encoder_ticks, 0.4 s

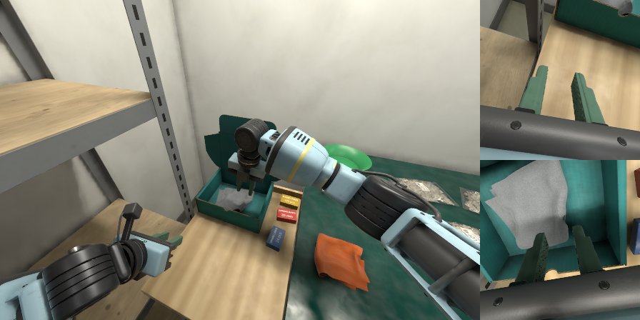R joints 104 14 -66 69 67 -98 80, 623 -85 104, 5 6 -100, -52 -85 -8, 31. L joints 67 43 -51 136 28 -80 45, 480 129 101, 65 -30 -70, -42 -91 0, 30. Torso joints 359. Base. Head -8 36. Camera 217 -12 526, 80 -11 -59, -14 -99 0
3232,2208,1301,2828,2816,938,2956,31,2806,2540,1465,3599,2362,1133,2563,30,359,0,0,2048,1959,2459

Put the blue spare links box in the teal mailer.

3224,2292,1283,3013,2815,894,3066,39,2807,2539,1465,3599,2363,1132,2563,30,359,0,0,2048,1959,2459
